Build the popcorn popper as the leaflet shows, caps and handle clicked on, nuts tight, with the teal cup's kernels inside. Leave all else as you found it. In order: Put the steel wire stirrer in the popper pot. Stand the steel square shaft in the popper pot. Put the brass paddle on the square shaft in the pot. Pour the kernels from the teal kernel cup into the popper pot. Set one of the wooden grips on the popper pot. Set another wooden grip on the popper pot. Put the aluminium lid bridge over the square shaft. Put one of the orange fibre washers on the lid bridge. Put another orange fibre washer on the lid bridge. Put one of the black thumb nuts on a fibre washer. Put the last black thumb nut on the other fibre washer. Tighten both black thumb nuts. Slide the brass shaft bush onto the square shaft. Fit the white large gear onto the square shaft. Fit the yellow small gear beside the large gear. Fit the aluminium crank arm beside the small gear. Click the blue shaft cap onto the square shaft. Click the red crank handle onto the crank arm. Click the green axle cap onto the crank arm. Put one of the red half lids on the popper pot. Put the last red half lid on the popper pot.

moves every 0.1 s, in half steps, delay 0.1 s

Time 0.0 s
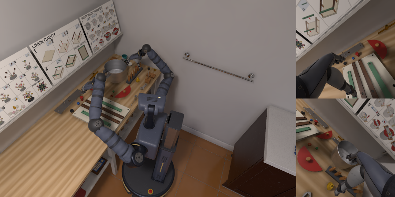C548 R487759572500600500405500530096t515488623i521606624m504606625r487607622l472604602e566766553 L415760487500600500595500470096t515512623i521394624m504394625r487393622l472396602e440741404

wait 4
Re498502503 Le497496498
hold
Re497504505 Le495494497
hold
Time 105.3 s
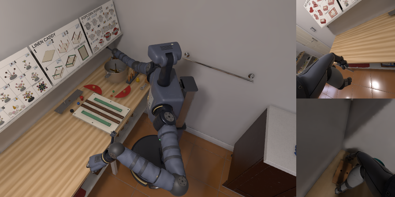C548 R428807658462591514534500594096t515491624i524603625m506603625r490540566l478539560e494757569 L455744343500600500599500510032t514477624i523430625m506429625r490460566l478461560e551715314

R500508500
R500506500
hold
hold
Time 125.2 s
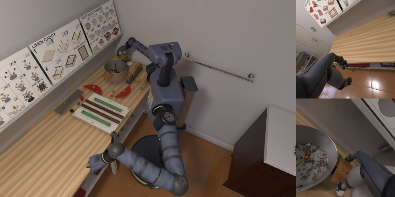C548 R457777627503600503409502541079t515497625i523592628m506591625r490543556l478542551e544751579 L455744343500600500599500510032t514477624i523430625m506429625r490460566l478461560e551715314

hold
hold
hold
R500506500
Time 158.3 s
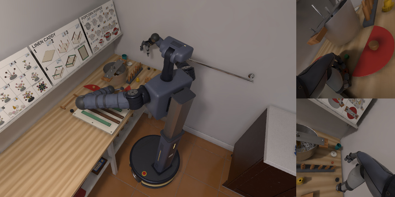C548 R511747609499600500441500581082t515498624i524595625m506596626r490540566l479539560e590746576 L441814527500600501531501405008t518470606i518438608m506456569r490460562l479461556e415731438

R500502500 L502500501
R491502492500502500500 L502488501m500500497r500499498l500499498
R479504480 L501472503e496478500
R464506466500502500500 L498454503
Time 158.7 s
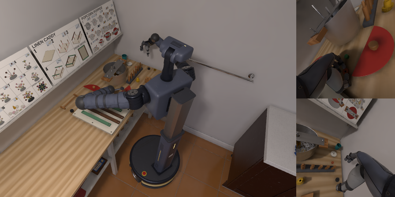C548 R510747608499600500442500582082t515498624i524595625m506596626r490540566l479539560e588746576 L441812527500600500531500405008t518470607i518438608m506456565r490459559l479460553e415729438

R452506456500504500500 L496444502t499497498m500499499r499499499l500499499
R440508444500506500500 L498430503498500499500
R431510436500506500500 L498416508498502499500
R429510435 L496406510e497452493
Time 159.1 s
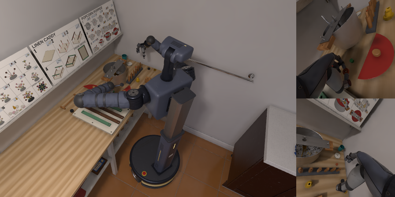C548 R499749597499600500445500583082t515498624i524595625m506596626r490540566l479539560e576748575 L441799528500600500531500405008t518469606i518437608m506455564r490458558l479459552e414722436

R430510438500504500500 L494402513500502500500e498450496
R439508443500506500500e459502491 L490408531498506499500e498452511
R448508451e446500485 L483418546498508499500e500460526
R458506462 L480426556498510499500e502464534
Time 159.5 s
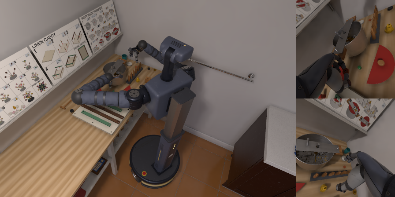C548 R485750585499600500448499585082t515498624i524595625m506596626r490540566l479539560e563748572 L439779533500600500528500404008t517469606i518437608m506455564r490458558l478459552e413712438

R465508469498502499500 L480438558497510501500e504470540
R476504478 L479456557497510501500e505480545
R485502486500502500500 L480476556498510499500e507490546
L480494556498510499500e508494545
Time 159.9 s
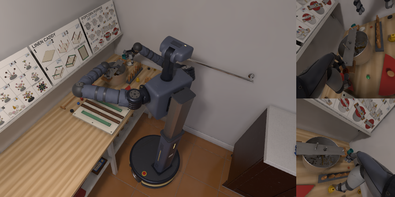C548 R478752579500600500449500586082t515498624i524595625m506596626r490540566l479539560e557748569 L434767545500600498521498402008t517469606i518437608m506455564r490458558l478459552e414707447

L480508551500508500500
L484516542500506500500
L488518530500504500500
L494516517500504500500
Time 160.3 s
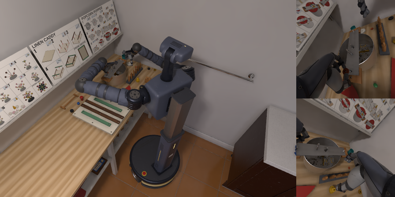C548 R478752579500600500449500586082t515498624i524595625m506596626r490540566l479539560e557748569 L431769555501600496515496401008t517469606i518437608m506455564r490458558l478459552e416708455

L498512508
L499508502
L500504500
hold
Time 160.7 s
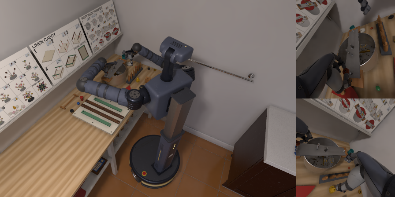C548 R478752578500600500449500586082t515498624i524595625m506596626r490540566l479539560e557748569 L430772556501600496514496401008t517469606i518437608m506455564r490458558l478459552e416709456

Lt500498499i500505497r500499499
L500502500
L500512500
L500522500
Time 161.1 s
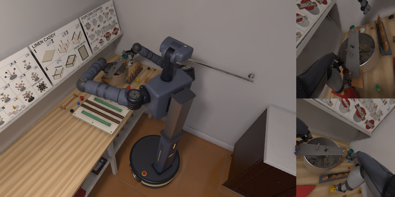C548 R478752578500600500449500586082t515498624i524595625m506596626r490540566l479539560e557748569 L430772557501600497514497401008t518470607i518437608m506455564r490458557l478459552e416710456

L500524500
L500518500
L501510498
hold
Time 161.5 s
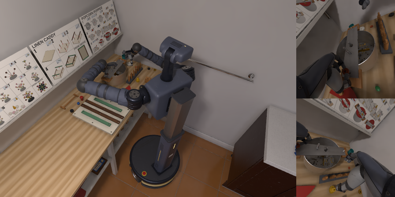C548 R478752578500600500449500586082t515498624i524595625m506596626r490540566l479539560e557748569 L430777557501600496514496401008t518470607i518437608m506455564r490458557l478459552e416712457

hold
hold
L500508500
L500518500
L500520500
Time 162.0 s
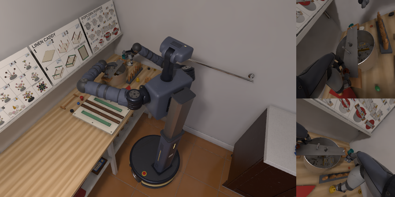C548 R478752578500600500449500586082t515498624i524595625m506596626r490540566l479539560e557748569 L430778556501600497514496401008t518470607i518437608m506455564r490458557l478459552e416713457

L500514500t500498499i501504498
Lt500499500i500501500
Lt500501500i500499500
Lt500502500i500498500
